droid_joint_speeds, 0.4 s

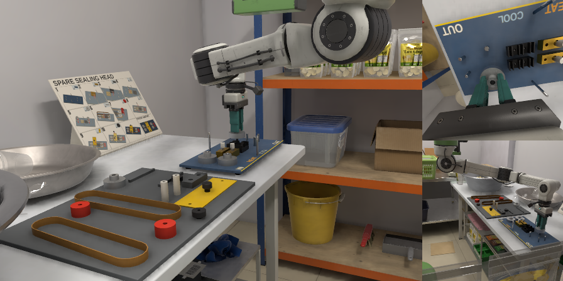R joints 14 80 83 57 -78 -90 -71, 763 -442 75, 0 0 -100, -1 100 0, 23. Torso joints 316. Base. Camera 206 779 348, 46 -86 -23, -88 -47 -4

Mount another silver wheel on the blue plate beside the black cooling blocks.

[0.01, -0.03, 0.01, -0.03, 0.02, 0.03, 0.02, 0.86, 0.000, 0.000, 0.000, 0.000]
